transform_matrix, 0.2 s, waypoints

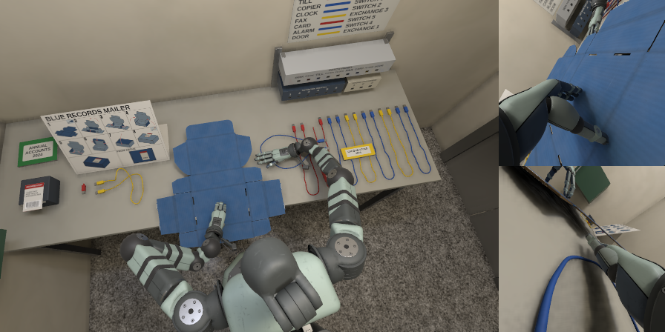R 545 -217 821, 8 37 -92, 20 90 38, 25, tips 48 87 63, 22 119 84, 4 129 86, -15 121 82. L 377 81 863, 29 -7 -96, -84 47 -29, 81, tips 13 10 103, 18 -88 105, 3 -90 106, -11 -90 102. Base. Camera 117 47 2084, 33 -12 -94, -34 -94 0
right matrix: -0.977 0.196 0.083 0.545 0.213 0.903 0.372 -0.217 -0.002 0.381 -0.924 0.821; gripper: 0.025; thumb: 0.048 0.087 0.063; index: 0.022 0.119 0.084; middle: 0.004 0.129 0.086; ring: -0.015 0.121 0.082
left matrix: -0.465 -0.837 0.289 0.377 -0.882 0.467 -0.066 0.081 -0.079 -0.285 -0.955 0.863; gripper: 0.081; thumb: 0.013 0.010 0.103; index: 0.018 -0.088 0.105; middle: 0.003 -0.090 0.106; ring: -0.011 -0.090 0.102
base: 0.000 0.000 0.000

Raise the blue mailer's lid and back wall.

right matrix: -0.977 0.195 0.085 0.550 0.213 0.904 0.371 -0.190 -0.004 0.381 -0.925 0.820; gripper: 0.024; thumb: 0.045 0.088 0.063; index: 0.023 0.122 0.080; middle: 0.004 0.128 0.086
left matrix: -0.464 -0.827 0.317 0.378 -0.881 0.468 -0.070 0.082 -0.091 -0.311 -0.946 0.862; index: 0.018 -0.089 0.105; middle: 0.003 -0.089 0.106
